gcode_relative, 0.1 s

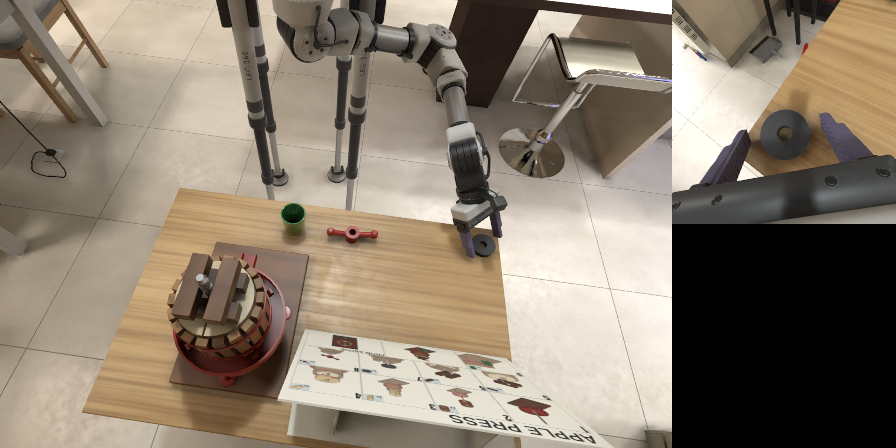R 650 391 759, 57 32 -76, 49 -87 0, 84. Base. Camera 995 -36 1504, -49 9 -86, 11 99 4

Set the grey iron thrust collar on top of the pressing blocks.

G91 G1 X0.0 Y0.0 Z0.6 A0.0 B0.0 C0.0 S47.0
